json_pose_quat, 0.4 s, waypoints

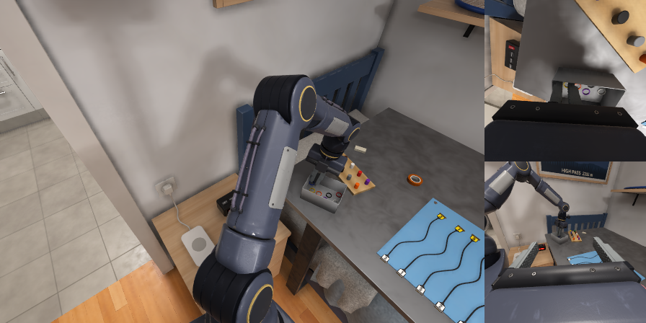R 418 -92 260, 24 97 -7, 96 -23 14, 110. L 499 428 40, -14 4 -99, 49 -87 -11, 10. Camera 41 71 698, 31 61 -73, 88 -47 -2
{"right": {"position": [0.418, -0.092, 0.260], "rotation": [0.383, -0.544, -0.489, -0.564], "gripper": 0.110}, "left": {"position": [0.499, 0.428, 0.040], "rotation": [0.037, -0.964, -0.256, 0.065], "gripper": 0.010}}

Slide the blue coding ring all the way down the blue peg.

{"left": {"position": [0.499, 0.429, 0.033]}}
